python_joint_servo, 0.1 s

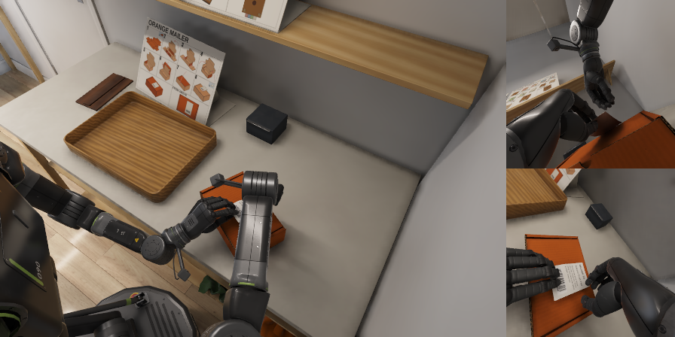R joints 74 22 -72 80 68 -69 8, 552 -31 144, -10 -10 -99, 68 72 -14, 20, tips 15 29 124, 21 65 125, 4 65 125, -13 65 122, -27 67 109. L joints 12 10 -55 96 -91 -57 95, 489 7 116, 93 3 -37, -37 -1 -93, 0, tips 16 -41 124, 21 -52 125, 4 -52 125, -12 -48 121, -28 -50 110. Torso joints 307. Base. Camera 308 -417 894, 31 54 -78, 87 -49 1
right.servo_j([1.293, 0.383, -1.256, 1.390, 1.189, -1.207, 0.140])
right.gripper.move(0.020)
right.move_thumb(0.015, 0.029, 0.124)
right.move_index(0.021, 0.065, 0.125)
right.move_middle(0.004, 0.065, 0.125)
right.move_ring(-0.013, 0.065, 0.122)
right.move_little(-0.027, 0.067, 0.109)
left.servo_j([0.217, 0.166, -0.956, 1.678, -1.586, -0.998, 1.651])
left.gripper.move(0.000)
left.move_thumb(0.016, -0.041, 0.124)
left.move_index(0.021, -0.052, 0.125)
left.move_middle(0.004, -0.052, 0.125)
left.move_ring(-0.012, -0.048, 0.121)
left.move_little(-0.028, -0.050, 0.110)
torso.move(0.307)
base.move(0.000, 0.000, 0.000)

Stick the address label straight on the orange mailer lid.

right.servo_j([1.294, 0.380, -1.257, 1.387, 1.184, -1.204, 0.139])
right.move_thumb(0.015, 0.030, 0.124)
right.move_ring(-0.013, 0.066, 0.122)
right.move_little(-0.027, 0.068, 0.109)
left.servo_j([0.214, 0.167, -0.957, 1.680, -1.587, -0.999, 1.651])
left.move_thumb(0.016, -0.040, 0.124)
left.move_index(0.021, -0.054, 0.125)
left.move_middle(0.004, -0.053, 0.125)
left.move_ring(-0.012, -0.049, 0.121)
left.move_little(-0.028, -0.052, 0.110)
